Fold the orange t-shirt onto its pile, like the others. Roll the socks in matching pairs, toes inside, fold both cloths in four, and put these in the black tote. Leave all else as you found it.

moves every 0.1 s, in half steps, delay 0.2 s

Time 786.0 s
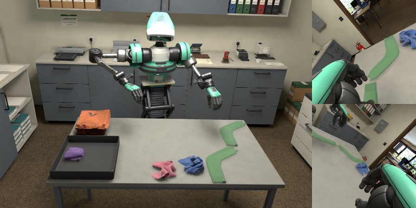C526 R476695667529593477573463443020t515529624i521565625m504565625r487565622l472568610e385642751 L602698652507598484465517592042t515481625i521425625m504425625r487425622l472423609e600693757

B521561499
B522565499
B522566499
B522566500
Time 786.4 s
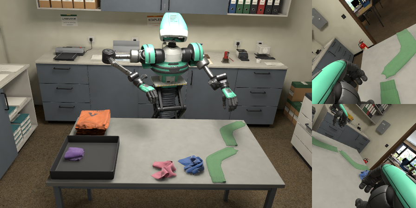C526 R506695665529593477573463443020t515529624i521565625m504565625r487565622l472568610e418642749 L631698649507598484465517592042t515481625i521425625m504425625r487425622l472423609e633693754

B522565500
B522563499
B520560499
B519556499
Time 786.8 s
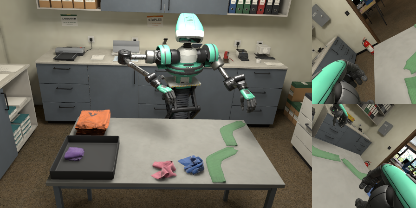C526 R536695663529593477573463443020t515529624i521565625m504565625r487565622l472568610e448642747 L661698647507598484465517592042t515481625i521425625m504425625r487425622l472423609e663693752

B517550499
B515543499
B512536500
B509528500
